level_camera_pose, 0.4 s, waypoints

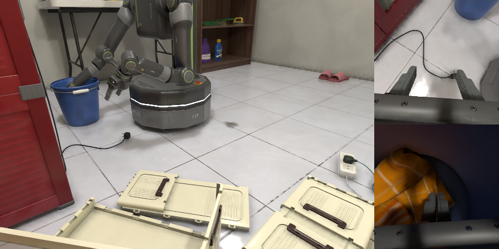R -689 607 1401, 12 99 -5, -21 -3 -98, 3. L -358 344 1079, -53 81 24, 41 0 91, 70. Camera 634, 0 42 91, 100 1 0
R328652600512599495479497402003 L410586520447581524541500591070

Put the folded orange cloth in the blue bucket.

R328650600512599494479497402000
